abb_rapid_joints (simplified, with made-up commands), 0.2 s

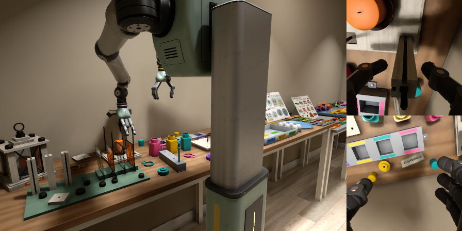R joints 112 38 -117 110 -72 12 86, 505 -198 328, 0 0 -100, 27 96 0, 84, tips 0 -51 145, 23 49 147, 0 51 147, -23 49 147. L joints 83 -5 -124 45 -61 17 -37, 619 22 124, -2 0 -100, 100 -7 -2, 44, tips 0 32 145, 23 -101 131, 0 -29 146, -23 -95 135. Torso joints 925. Base. Camera -416 543 426, 74 -65 -18, -66 -75 -2
T_ROB_R: MoveAbsJ [112.1,37.6,-116.7,109.6,-72.0,12.1,85.8], v10, fine, tool0;
T_ROB_R: g_MoveTo 84.3;
T_ROB_R: Set_thumb [0.0,-51.3,145.0];
T_ROB_R: Set_index [23.0,49.2,147.1];
T_ROB_R: Set_middle [0.0,50.7,147.2];
T_ROB_R: Set_ring [-23.0,49.4,146.9];
T_ROB_L: MoveAbsJ [82.7,-5.3,-123.7,45.4,-60.6,17.4,-36.7], v10, fine, tool0;
T_ROB_L: g_MoveTo 43.5;
T_ROB_L: Set_thumb [0.0,31.8,144.8];
T_ROB_L: Set_index [23.0,-100.7,130.9];
T_ROB_L: Set_middle [0.0,-29.5,146.3];
T_ROB_L: Set_ring [-23.0,-95.2,135.5];
Set_torso [924.8];
Set_base [0.0,0.0,0.0];

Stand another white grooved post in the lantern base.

T_ROB_R: MoveAbsJ [112.1,37.6,-116.7,109.7,-72.0,12.1,85.9], v10, fine, tool0;
T_ROB_R: g_MoveTo 84.4;
T_ROB_R: Set_thumb [0.0,-51.7,145.0];
T_ROB_R: Set_index [23.0,49.0,147.1];
T_ROB_R: Set_ring [-23.0,49.2,146.8];
T_ROB_L: MoveAbsJ [87.3,-2.3,-120.7,52.2,-63.8,16.5,-35.0], v200, fine, tool0;
T_ROB_L: g_MoveTo 44.2;
T_ROB_L: Set_thumb [0.0,32.0,144.9];
T_ROB_L: Set_index [23.0,-101.9,129.4];
T_ROB_L: Set_middle [0.0,-30.1,146.2];
T_ROB_L: Set_ring [-23.0,-99.0,132.1];
Set_base [0.3,0.2,0.0];
